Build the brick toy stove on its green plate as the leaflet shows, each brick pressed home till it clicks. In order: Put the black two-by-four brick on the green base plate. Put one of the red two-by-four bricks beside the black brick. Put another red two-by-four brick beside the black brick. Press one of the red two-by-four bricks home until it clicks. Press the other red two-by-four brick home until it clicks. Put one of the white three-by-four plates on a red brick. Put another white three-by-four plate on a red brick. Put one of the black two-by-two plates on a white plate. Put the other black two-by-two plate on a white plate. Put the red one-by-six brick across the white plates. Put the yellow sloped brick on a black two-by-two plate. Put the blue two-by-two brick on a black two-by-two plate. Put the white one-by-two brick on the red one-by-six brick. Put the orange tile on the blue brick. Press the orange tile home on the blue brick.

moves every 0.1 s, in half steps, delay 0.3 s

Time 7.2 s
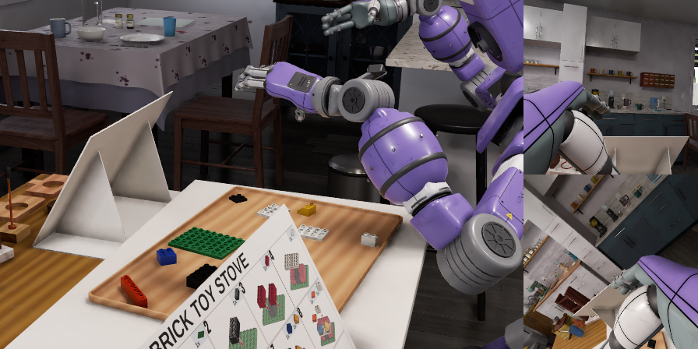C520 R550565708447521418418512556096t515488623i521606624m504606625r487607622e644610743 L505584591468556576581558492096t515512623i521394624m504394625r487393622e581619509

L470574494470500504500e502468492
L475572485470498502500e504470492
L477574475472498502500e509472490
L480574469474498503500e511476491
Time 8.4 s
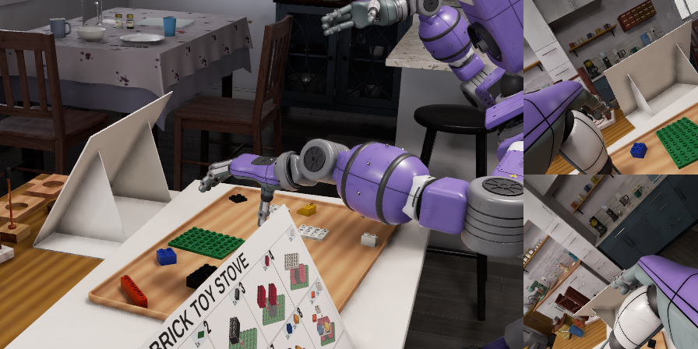C520 R550565708447520418418512556096t515488623i521606624m504606625r487607622e644610743 L491629576463588531578547460096t515512623i521394624m504394625r487393622e584602503

L501524476492498500500
L501516484496498500500
L500508492496500500500
hold
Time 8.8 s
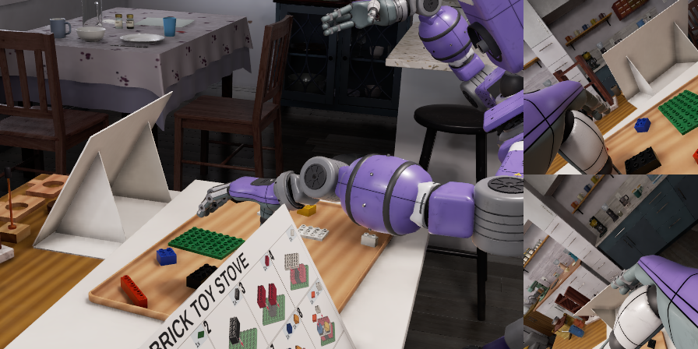C520 R550565708447520418418512556096t515488623i521606624m504606625r487607622e644610743 L491637569463590522579543457096t515512623i521394624m504394625r487393622e587601502

hold
L500500500
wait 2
Li498500500m500512501r500507501
Li496500500m500543488r500533498
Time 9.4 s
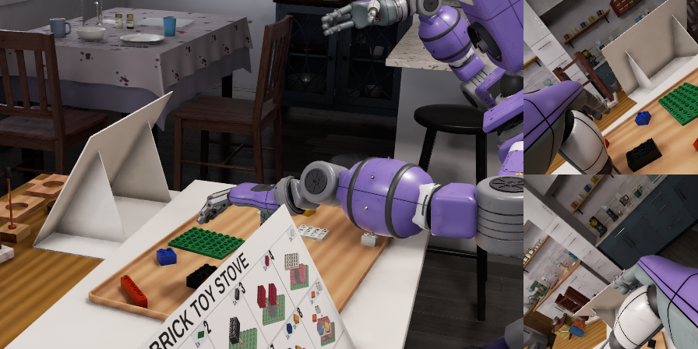C520 R550565708447520418418512556096t515488623i521606624m504606625r487607622e644610743 L491639567463591520579542456096t515512623i521394624m504394625r487393622e588600502

Li495500500m501558464r502561474
Lm502543455r502554453
Li498500500m502519466r504528451
Lm501504486r501507474
Lm500502493
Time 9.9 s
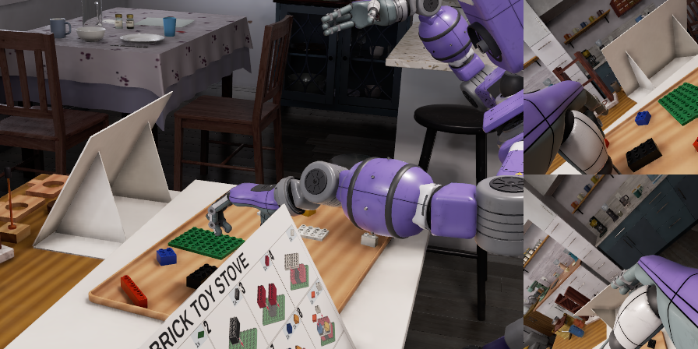C520 R550565708447520418418512556096t515488623i521606624m504606625r487607622e644610743 L491639567463591520579542456076t515512623i517395624m505447601r486445608e588600502

Lm500500496r500500495
L498500500t500495501i500505501m500500497
L496502502500500498500t500490502i500510502
L494506504498500496500t500488501i500512501
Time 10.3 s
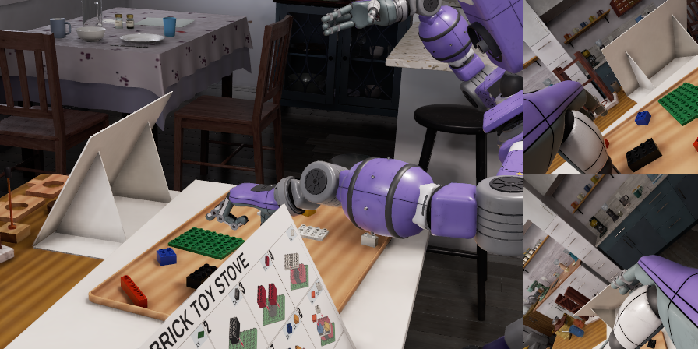C520 R550565708447520418418512556096t515488623i521606624m504606625r487607622e644610743 L491639567463591520579542456072t515512623i515395624m506457576r490461570e588600502

L492510506496500494500t500489499i500513495
L490512505496500494500t500490494i500511491
L488512505496500492500t500489488i500511484
L488514507494500492500t501489484i501511487
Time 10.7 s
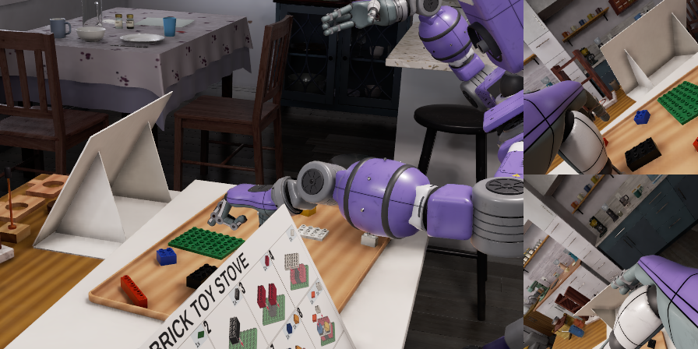C520 R550565708447520418418512556096t515488623i521606624m504606625r487607622e644610743 L490640568465592520580540456054t515501625i515407625m506456575r490460566e586601502

L487514509494500492500t501490488i501510492
L486514507496500492500t501488493i501510498
L486514507494500492500t501490498i501505500
L488516507494500492500t501491499i501505500
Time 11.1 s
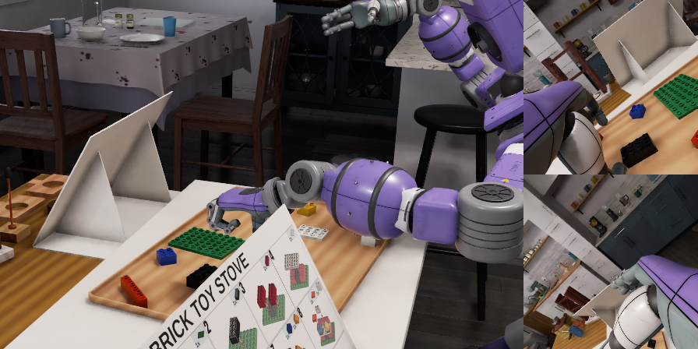C520 R550565708447521418418512556096t515488623i521606624m504606625r487607622e644610743 L488643569471594516582534454031t516486611i516423609m506456575r490460566e582604505

L488514507494500492500t499501499i500502499
L486514507495498490500t499497498i501508497m500500497r500500498
L485516509495500490500t500503500i500502500m500500499r501500500
L486516507496500492500t501498501m500500501r500500501
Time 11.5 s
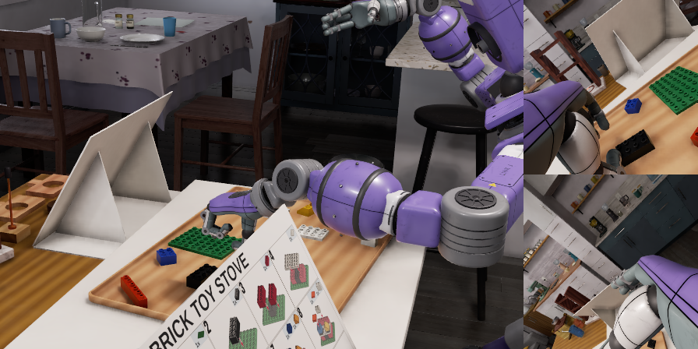C520 R549565708447521418418512556096t515488623i521606624m504606625r487607622e644610743 L485646570477596513584526453015t517474607i517431608m506456575r490460566e577608508

L486516507496500492500t500498500i500502500m500500501r500500501
L488516507494500492500t501490497i502510496m500500498r500499498
L487516509494500492500t500498500i500499500m500500501r500500501
L486514507494500492500m500500501r500500501
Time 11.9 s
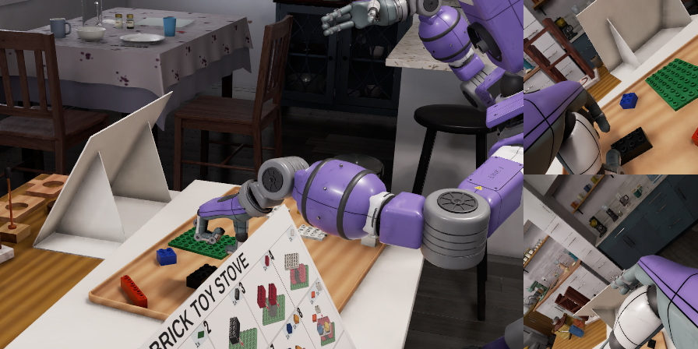C520 R549565708447521418418512556096t515488623i521606624m504606625r487607622e644610743 L482650572484598509586519453014t517475607i517434608m506457574r490460566e572611512

L486516507494500492500
L488518507494500492500
L488516507494500492500
L486518507496498492500
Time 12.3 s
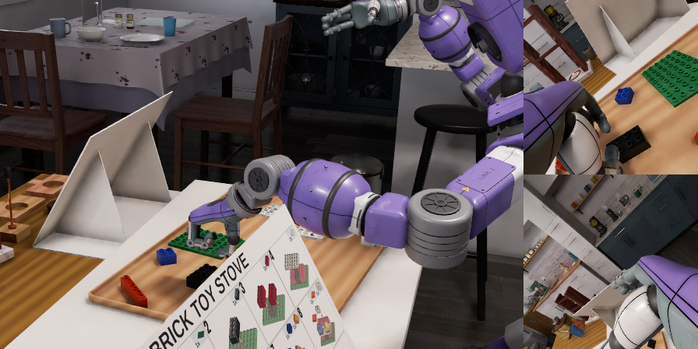C520 R550565708447521418418512556096t515488623i521606624m504606625r487607622e644610743 L479653573491599505587511452010t517471606i518435607m506457574r490460566e567613517

L486520507496498492500
L490520507496500492500
L494516504
L498512500498500500500
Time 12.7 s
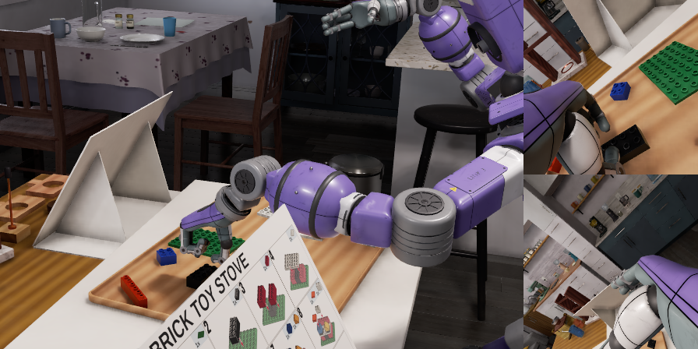C520 R550565708447521418418512556096t515488623i521606624m504606625r487607622e644610743 L476657575497600502588503452012t517472606i518434607m506457574r490460566e562615522

L500508500
hold
hold
L500500500
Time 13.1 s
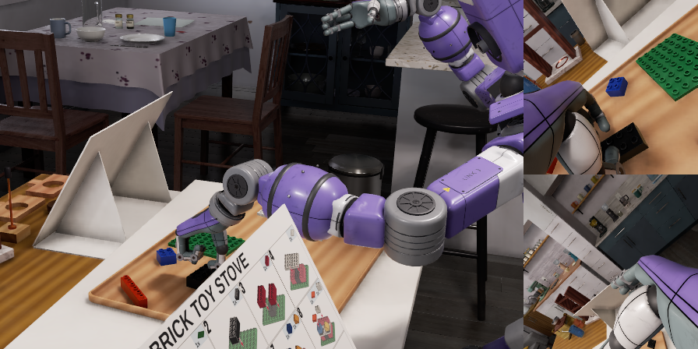C520 R550565708447521418418512556096t515488623i521606624m504606625r487607622e644610743 L475661575500600500588500452012t517472606i518434607m506457574r490460566e560616525

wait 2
L502508500
L502514500
L500518500
L500518500
L500514500
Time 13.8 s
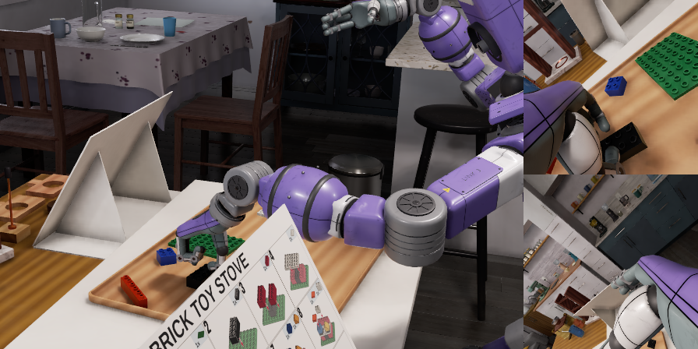C520 R550565708447520418418512556096t515488623i521606624m504606625r487607622e644610743 L475662576500600500588500452012t517472606i518434607m506457574r490460566e560616525

L502510500500500498500
Li500500501
hold
Lt501501501i500500502
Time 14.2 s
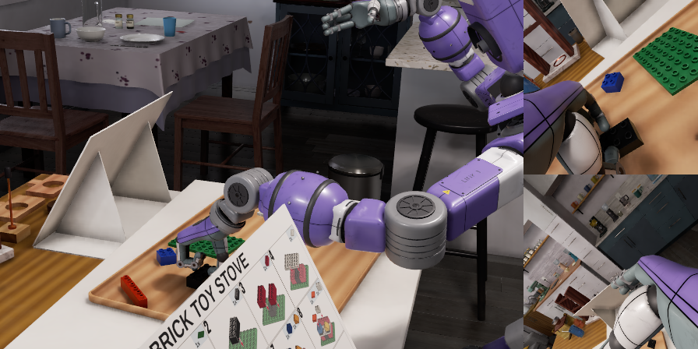C520 R550565708447520418418512556096t515488623i521606624m504606625r487607622e644610743 L475664576499600500588501452011t517472606i518434607m506457574r490460566e560617525

hold
Lt501498501i500501502
L502506500t500495500i500504501
L502504500
Lt500501500i500504501
Lt500500499i500501500
Lt501496498i501504498m500500498r500500498
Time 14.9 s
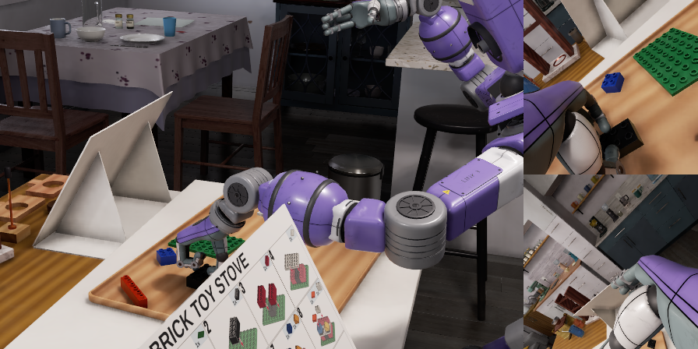C520 R550565708447520418418512556096t515488623i521606624m504606625r487607622e644610743 L475664576500600501588500452008t517470607i518437607m506457574r490460566e560617525

L502504498t501492497i501506497m500500497r500500497
L502498498t501491496i501508497m500500497r500500497
L500492500t501490496i501509497m500500497r500500497
L500480500m500500497r500500497
L500470500i502509496m500500497r500500497
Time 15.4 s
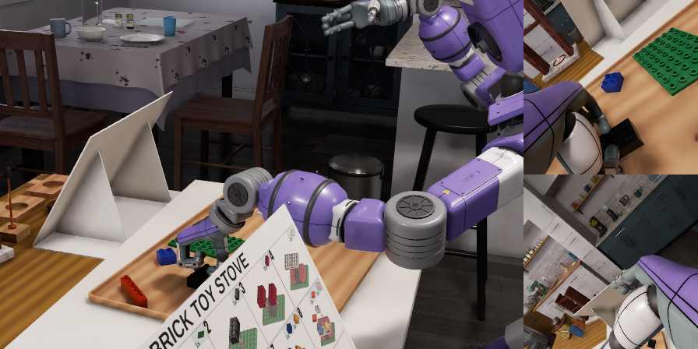C520 R550565708447520418418512556096t515488623i521606624m504606625r487607622e644610743 L476664576500600501588500452008t517470606i518438607m506457572r490460564e560617525

L500470500t501491496m500500497r500500497
L500476500t501494497i501506497m500500497r500499497
Lt501495498i501505498m500500497r500499497
L500496500
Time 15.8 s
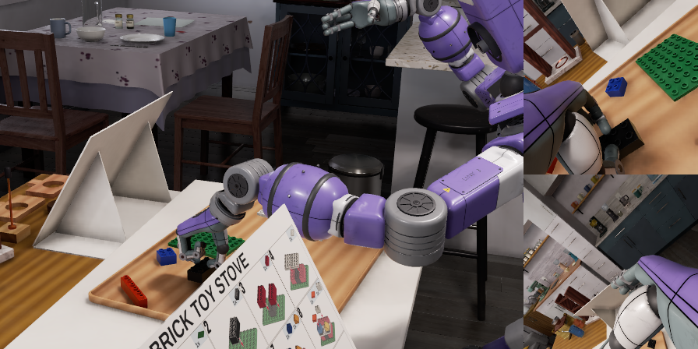C520 R550565708447520418418512556096t515488623i521606624m504606625r487607622e644610743 L476659576500600500588500452007t517469607i518438608m506457568r490460560e560616525

L500500500t500495498m500499498r500499499
hold
L500500502
L499492512
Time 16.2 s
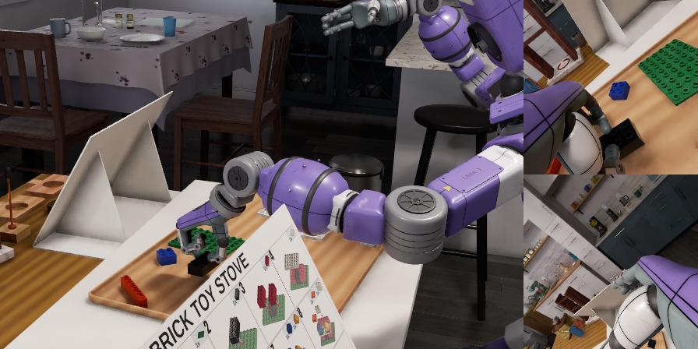C520 R550565708447520418418512556096t515488623i521606624m504606625r487607622e644610743 L476657575500600500588500452007t518469607i518438608m506457565r490458557e560615525

L499482526e489490509
L497482550500502502500
L496488572
L495494592
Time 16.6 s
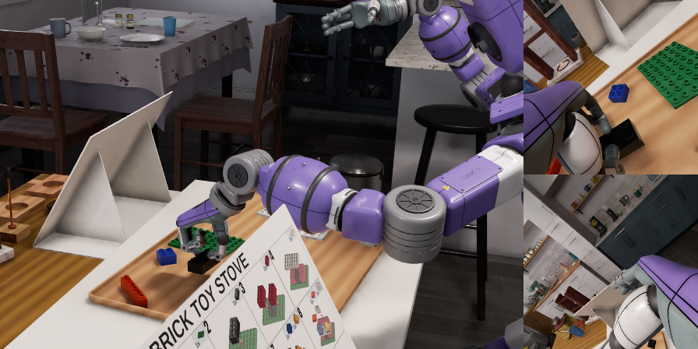C520 R550565708447521418418512556096t515488623i521606624m504606625r487607622e644610743 L475656577500600500588500452008t517469607i518438608m506456564r490458557e559615526

L494498602502500500500
L494504604502502502500
L496514602
L497522582502500502500e479508553
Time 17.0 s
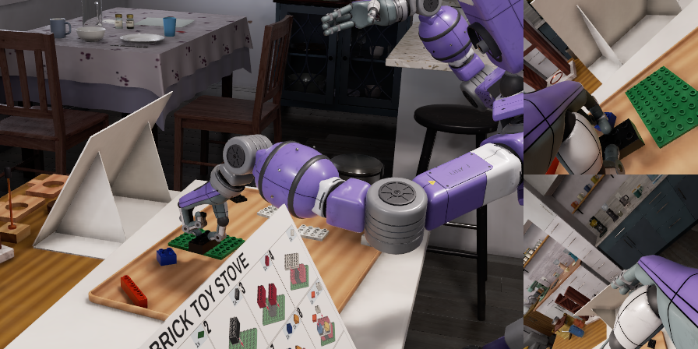C520 R549565708447521418418512556096t515488623i521606624m504606625r487607622e644610743 L475653594500600501587501451008t517469607i518438608m506456564r490458557e554615533

L497528560
L498524530i501506497
L500518508i500505497
L500508500
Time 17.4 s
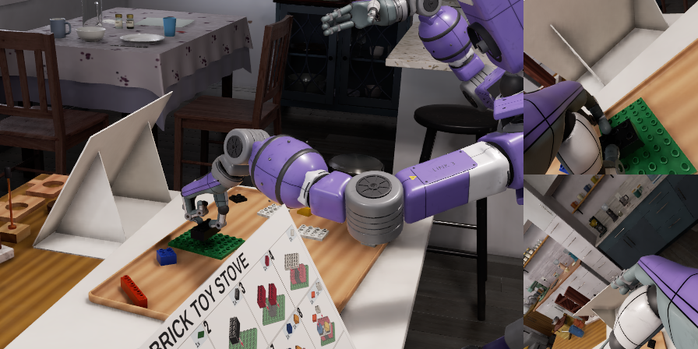C520 R549565708447521418418512556096t515488623i521606624m504606625r487607622e644610743 L474657614499600502587502451008t517469607i518438608m506456564r490458557e548617547

hold
hold
hold
L502502500
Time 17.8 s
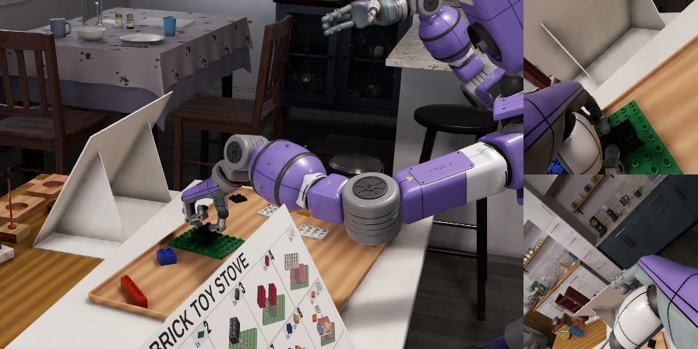C520 R550565708447521418418512556096t515488623i521606624m504606625r487607622e644610743 L474660617498600502587502451008t517469607i518438608m506456564r490458557e547619550

L504502502500502500500
L504502502
hold
L500504500
L500506500
L500508500
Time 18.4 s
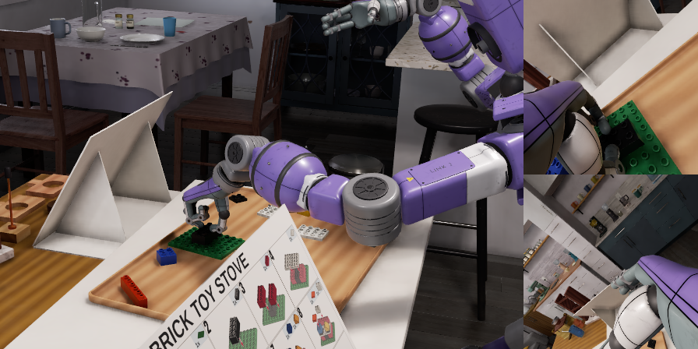C520 R550565708447520418418512556096t515488623i521606624m504606625r487607622e644610743 L474660617498600502587502450008t517469607i518438608m506456564r490458557e547619550

L500506500
Li501506497
Lt500494498i501507497r500499499
Lt501493497i502508496m500499499
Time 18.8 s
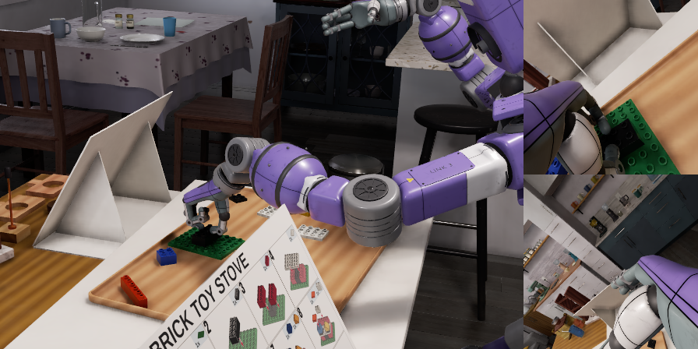C520 R550565708447520418418512556096t515488623i521606624m504606625r487607622e644610743 L474661617498600502587502450008t517469607i518438608m506456564r490458557e548619550

Lt501492497
L500506500t501491496i502510495
L502510500t501490496
L502514500
L502520500
L502526500498500498500
L500530500494500492500
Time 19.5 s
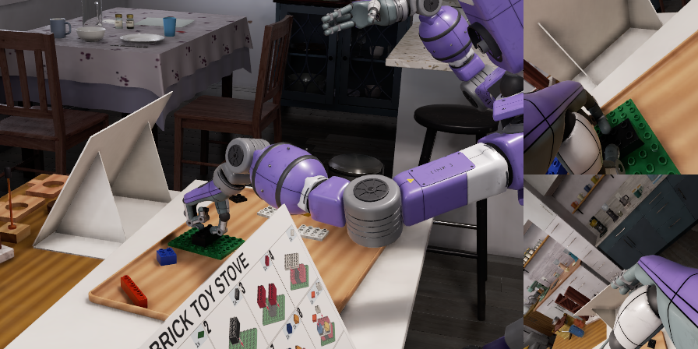C520 R550565708447520418418512556096t515488623i521606624m504606625r487607622e644610743 L474661617498600502587503450008t518469607i518438608m506455563r490457556e548620549

L500532502493500490500
L504530498500500502500
L510528495509500517500
L506528496504500508500
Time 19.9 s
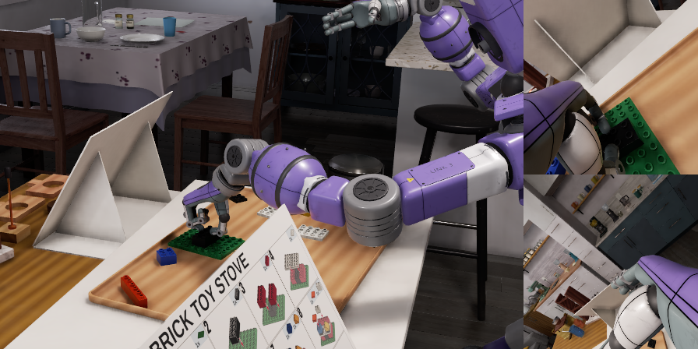C520 R550565708447520418418512556096t515488623i521606624m504606625r487607622e644610743 L474662617500600501587500450008t518469606i518438607m506455563r490457556e547620551

L502526498494500492500
L500526500
L502526500496500494500
hold
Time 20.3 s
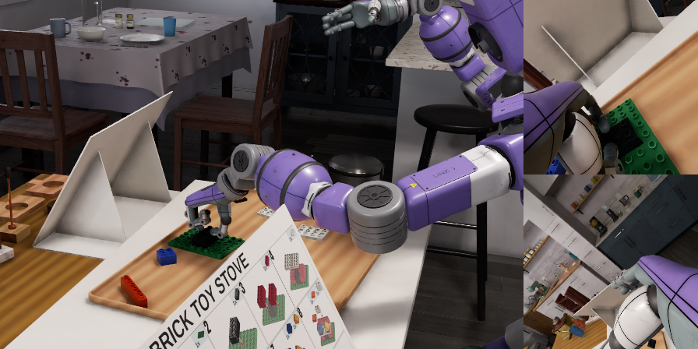C520 R550565708447520418418512556096t515488623i521606624m504606625r487607622e644610743 L474662617494600504586507450008t517468605i518436607m506455563r490457556e549622547

hold
Lt501493498i501508498
Lt500498499i500503499
Lt500501500i500499500
Lt500502500
Lt500503501i500498501
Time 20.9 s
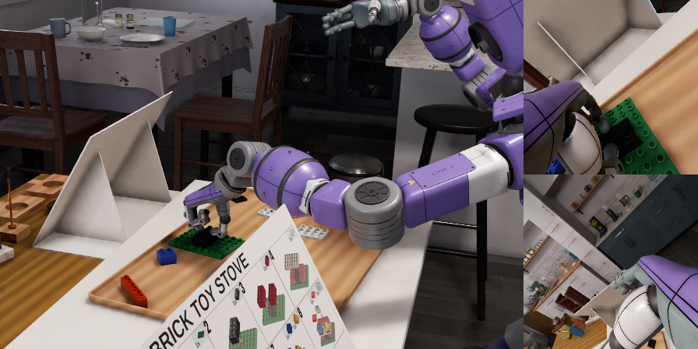C520 R550565708447520418418512556096t515488623i521606624m504606625r487607622e644610743 L474663617497600503587504450008t517469605i518437607m506455563r490457556e548621549

Lt500504501i500497501
Lt499505502i499495502
Lt499506503i499494503
Lt499506504
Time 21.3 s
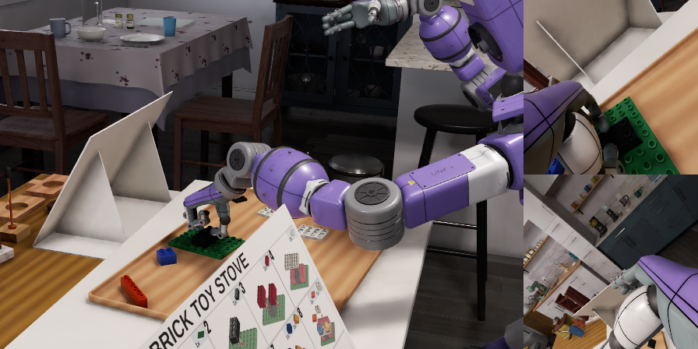C520 R550565708447520418418512556096t515488623i521606624m504606625r487607622e644610743 L474663617497600503587504450009t517470603i518436605m506455563r490457556e548621549

L502518500t500506503i499493504
L502516498t500506503
L500512498i499493504
L500504500
L500498500t500499500i498493505
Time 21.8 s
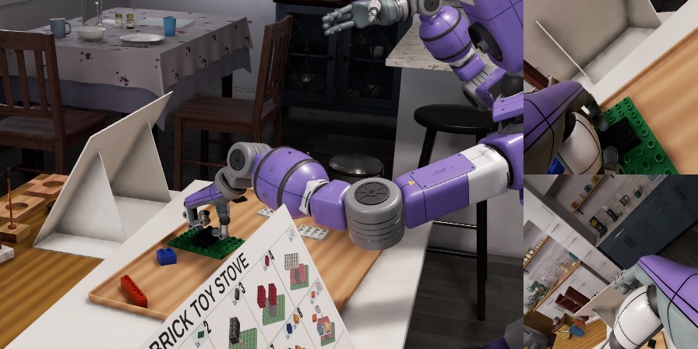C520 R550565708447520418418512556096t515488623i521606624m504606625r487607622e644610743 L474663617497600503587504450014t516473604i518434605m506455563r490457556e548621549

L500494500t500497499
L500492500
L498488500i499499501
L498480500i500503499m500501502r500501501
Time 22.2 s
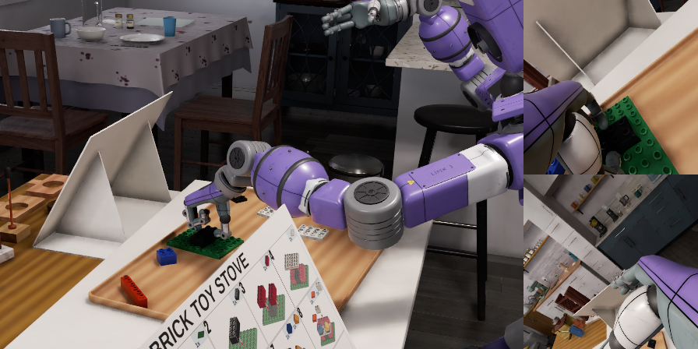C520 R550565708447520418418512556096t515488623i521606624m504606625r487607622e644610743 L475662617498600503587503450020t516477606i517430607m506455563r490457556e548621549

L500476500t501500501i501504498m500501505r500501505e496482498
L502484500m500500506r500503506
Lt500501501m500500506r500502507
L500500500m500500506r500501505
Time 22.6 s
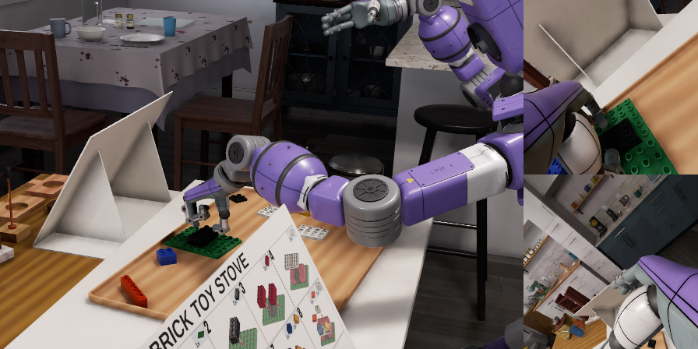C520 R549565708447520418418512556096t515488623i521606624m504606625r487607622e644610743 L474659617498600502587503450019t516475605i516427610m506455563r490457556e548619549

Lm500501505
L500498498t500503500i500497500r500500502
L508492492500496500500t499509501i499492500
L519486485500492500500t498511504i498490503
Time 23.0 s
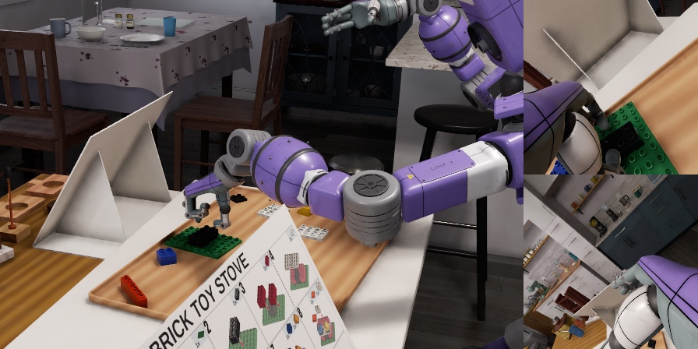C520 R550565708447520418418512556096t515488623i521606624m504606625r487607622e644610743 L475657617498600502587503450017t517475606i517430608m506456571r490460564e547617549

L534486470498484500500
L549490457498478498500t499504502
L561494445498472498500
L570502438498468498500
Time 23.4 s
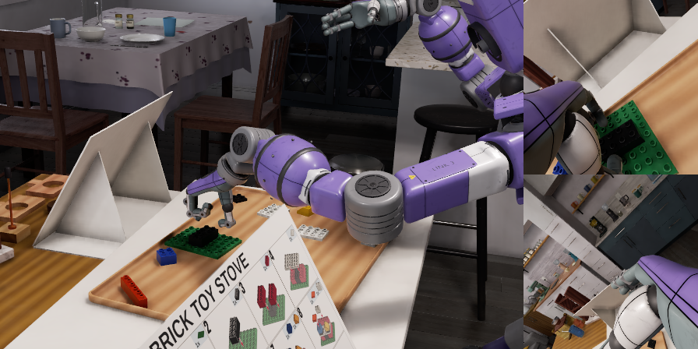C520 R549565708447520418418512556096t515488623i521606624m504606625r487607622e644610743 L477656616498600502588503453029t516483608i516423609m506456574r490460566e548617546

L572508436498466498500
L572514438498468498500
L559520449498474498500e533494456
L544526462498480496500
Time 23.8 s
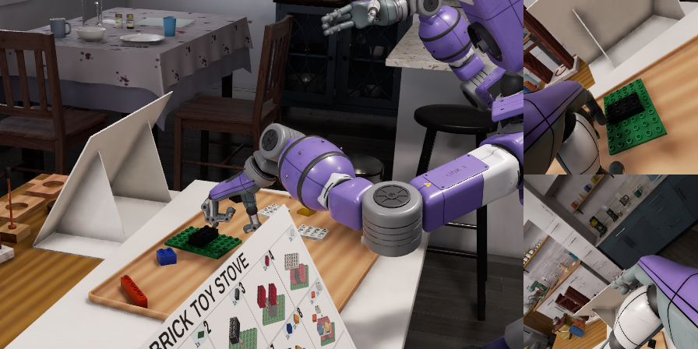C520 R550565708447520417418512556096t515488623i521606624m504606625r487607622e644610743 L489654604498600501596502472034t515487610i515420611m506456574r490460566e554617534

L523524479
L506518492500496498500
hold
L500504502
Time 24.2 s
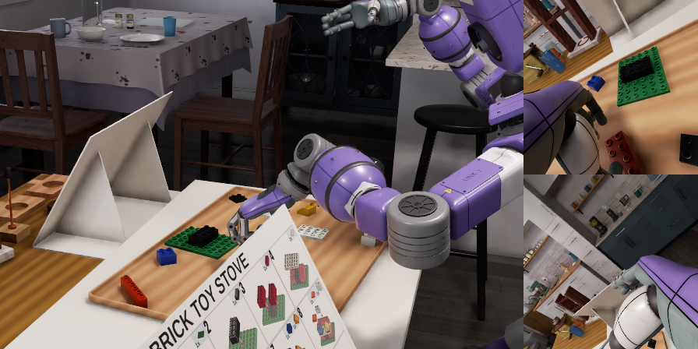C520 R550565708447520417418512556096t515488623i521606624m504606625r487607622e644610743 L502658593499600500600501492034t515487610i515420611m506456574r490460566e562617523

hold
hold
L500504500
L500510500
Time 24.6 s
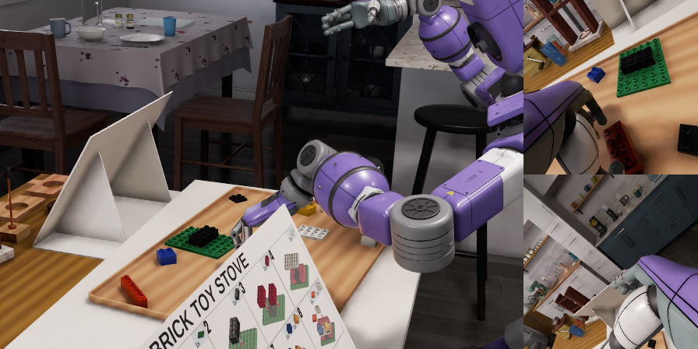C520 R550565708447520418418512556096t515488623i521606624m504606625r487607622e644610743 L503660592500600500600500494034t515487610i515420611m506456574r490460566e563617523

L500514500498502500500
L500512500
L500508500
hold
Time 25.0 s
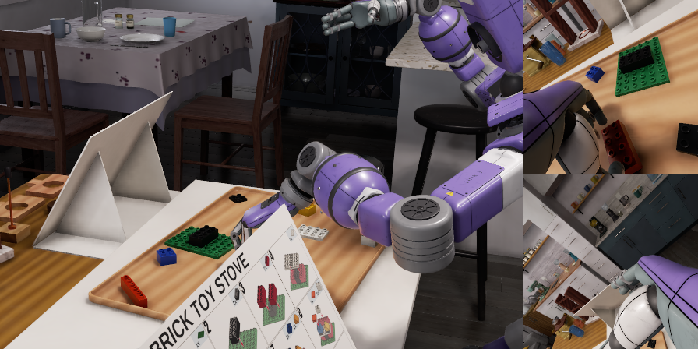C520 R550565708447520418418512556096t515488623i521606624m504606625r487607622e644610743 L503662592500600500600500493034t515487610i515420611m506456574r490460566e563618523

hold
Lt501497497
Lt501495497
L500504500t500499501i500502500
L500504500t499497502i501507499m500500499r500500498
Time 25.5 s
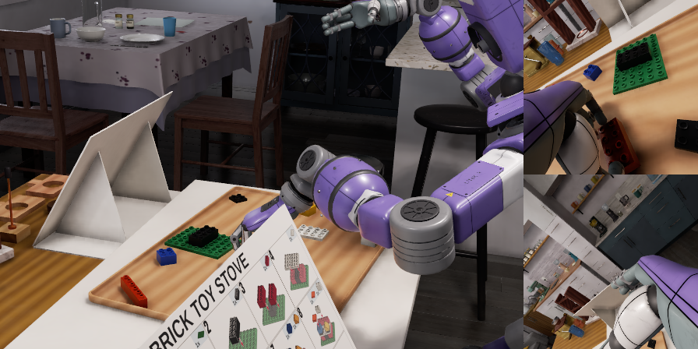C520 R550565708447520418418512556096t515488623i521606624m504606625r487607622e644610743 L503663592500600499600500493034t515487609i515419611m506456574r490460566e563618523

Li501508499m500500497r500500497
Lt499495499i501509497r500500497
L502500498t500494499m500500497r500500497
L502494498t500493499i501510497m500500497r500500497
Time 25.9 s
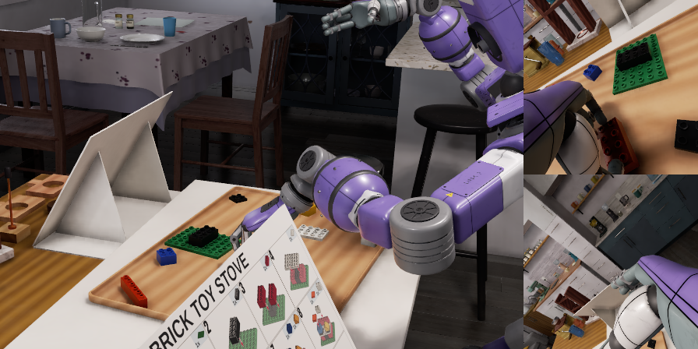C520 R550565708447520418418512556096t515488623i521606624m504606625r487607622e644610743 L503663592500600499600500493033t515485609i515419611m506456573r490460565e563618523

L500480500t500491499m500500497r500500497
L498470500
L500470500t500490498i501511497m500500497r500499498
L502478500
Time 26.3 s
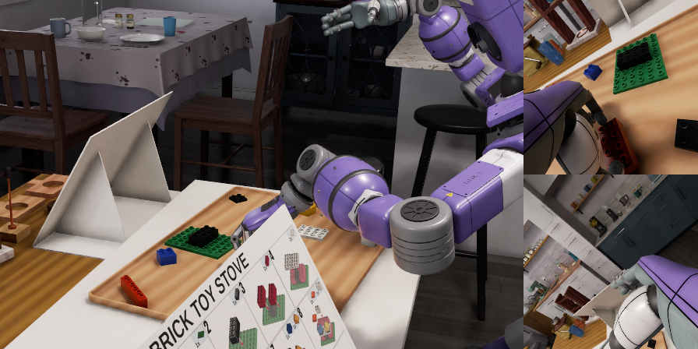C520 R549565708447520418418512556096t515488623i521606624m504606625r487607622e644610743 L503662592501600499600499493033t515486609i515420610m506456569r490460561e563618523

L500486500t500489498i502511497m500500497r500499498
hold
Lm500499498r500499498
hold
